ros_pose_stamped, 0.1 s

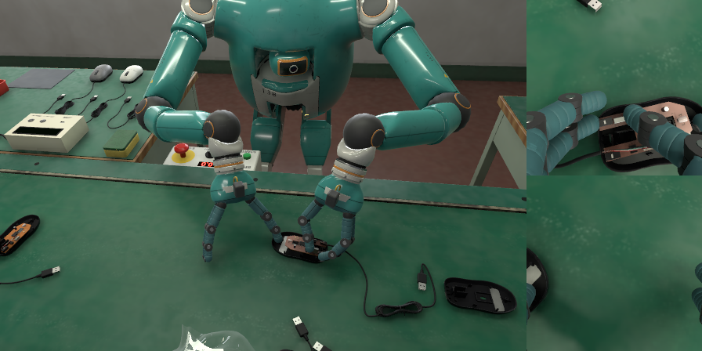R 659 -23 779, 55 23 -80, 48 -87 8, 126, tips 0 -75 145, 12 74 147, -12 74 147. L 659 127 787, 50 -28 -82, -38 -92 8, 16, tips 0 16 145, 12 -14 146, -12 -19 147. Camera 1117 122 1354, -75 -15 -64, -16 99 -5
right_pose: {position: {x: 0.6590, y: -0.0226, z: 0.7786}, orientation: {x: -0.916, y: -0.248, z: -0.313, w: 0.039}}
right_gripper: {position: 0.1261}
right_thumb: {thumb_x: 0.0000, thumb_y: -0.0753, thumb_z: 0.1454}
right_index: {index_x: 0.0115, index_y: 0.0737, index_z: 0.1467}
right_middle: {middle_x: -0.0115, middle_y: 0.0737, middle_z: 0.1467}
left_pose: {position: {x: 0.6591, y: 0.1271, z: 0.7872}, orientation: {x: 0.938, y: -0.173, z: 0.284, w: 0.097}}
left_gripper: {position: 0.0160}
left_thumb: {thumb_x: 0.0000, thumb_y: 0.0162, thumb_z: 0.1450}
left_index: {index_x: 0.0115, index_y: -0.0144, index_z: 0.1459}
left_middle: {middle_x: -0.0115, middle_y: -0.0194, middle_z: 0.1473}

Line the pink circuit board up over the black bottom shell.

right_pose: {position: {x: 0.6587, y: -0.0230, z: 0.7761}, orientation: {x: -0.916, y: -0.249, z: -0.312, w: 0.034}}
right_thumb: {thumb_x: 0.0000, thumb_y: -0.0749, thumb_z: 0.1456}
right_index: {index_x: 0.0115, index_y: 0.0736, index_z: 0.1468}
right_middle: {middle_x: -0.0115, middle_y: 0.0736, middle_z: 0.1468}
left_pose: {position: {x: 0.6566, y: 0.1230, z: 0.7882}, orientation: {x: 0.932, y: -0.211, z: 0.286, w: 0.078}}
left_gripper: {position: 0.0010}
left_thumb: {thumb_x: 0.0000, thumb_y: 0.0137, thumb_z: 0.1445}
left_index: {index_x: 0.0115, index_y: -0.0142, index_z: 0.1458}
left_middle: {middle_x: -0.0115, middle_y: -0.0139, middle_z: 0.1461}
